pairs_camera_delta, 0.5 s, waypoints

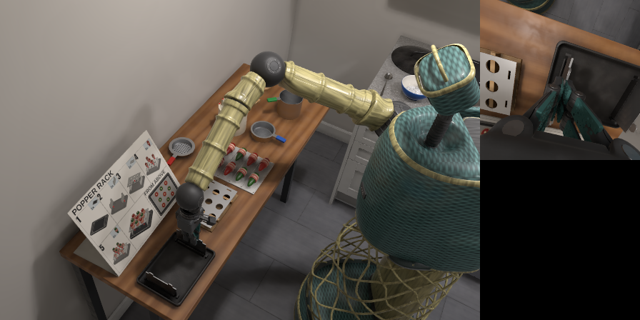R -167 266 1614, -6 67 74, -49 63 -61, 2. Base. Camera 1464, 6 -67 -74

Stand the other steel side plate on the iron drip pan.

position x=+0 y=-2 z=+1 grip=-2
